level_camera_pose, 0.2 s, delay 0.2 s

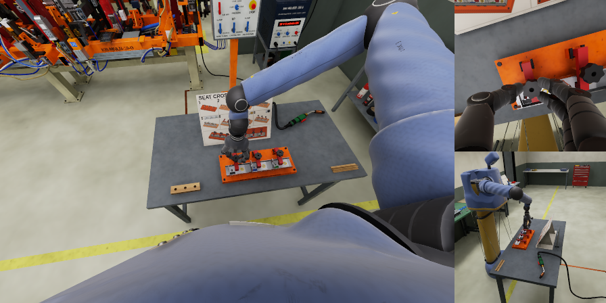R 41 736 419, 0 100 0, 98 0 -17, 25, tips 0 -24 176, 15 22 178, -15 24 178. Base. Head -8 58. Camera 843, 0 85 52, 100 0 0
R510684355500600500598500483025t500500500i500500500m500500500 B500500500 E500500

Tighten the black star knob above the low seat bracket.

R511684355499600500557500418010t500520492i500485495m500484495
